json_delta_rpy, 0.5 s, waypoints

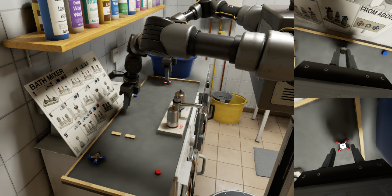R 529 -353 914, 0 0 -100, -4 -100 0, 48. L 639 19 904, 20 0 -98, 0 -100 0, 19. Base. Camera 275 831 1407, 27 -84 -47, -95 -31 -1

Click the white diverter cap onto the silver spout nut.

{"right": {"position": {"x": -0.8, "y": 0.5, "z": 0.8}}, "left": {"position": {"x": -165.1, "y": -5.0, "z": 67.3}, "rotation": {"roll": 0.0, "pitch": 0.2, "yaw": 0.0}, "grip": 0.08}}
